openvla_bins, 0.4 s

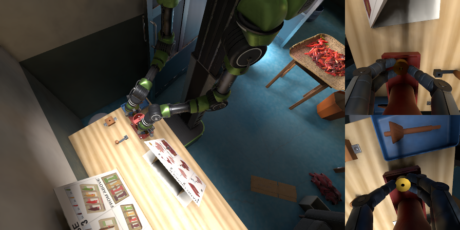R -263 -6 1154, -8 42 91, 87 -42 27, 19, tips 0 -19 144, 12 16 146, -12 17 146. L -174 110 1109, -8 42 91, -87 42 -27, 18, tips 0 17 144, 12 -21 146, -12 -16 145. Base. Camera 1963, 8 -42 -91

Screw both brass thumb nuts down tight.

127 128 128 128 130 131 8 128 128 128 128 128 128 128 128 128 128 127 127 128 130 132 6 128 128 128 128 128 128 128 128 128 128 128 128
